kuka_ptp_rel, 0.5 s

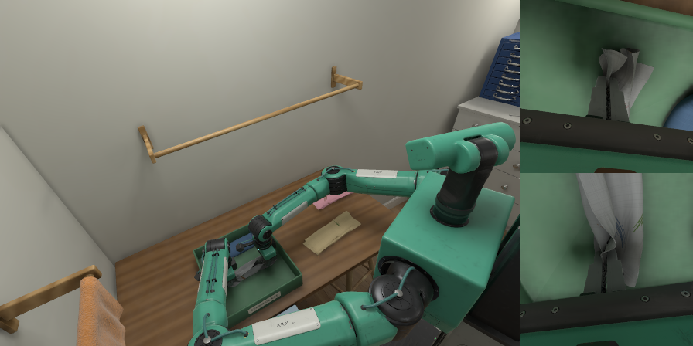R joints 80 -13 -91 68 79 -87 9, 532 222 808, 0 0 -100, 95 -31 0, 3. L joints 95 60 -110 99 90 -74 -69, 583 381 810, 1 0 -100, 95 -31 1, 2. Torso joints 547. Base. Camera 29 605 1730, 61 -52 -60, -71 -69 -13

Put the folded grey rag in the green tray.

R: PTP_REL {A1 -0.19, A2 -0.16, A3 -0.19, A4 -0.42, A5 -0.06, A6 0.22, A7 -0.46}
R: GRIP(0.0)
L: PTP_REL {A1 -0.27, A2 -0.16, A3 0.07, A4 -0.14, A5 -0.31, A6 0.05, A7 -0.14}
L: GRIP(0.0)
SET_torso({t1 -1.3})
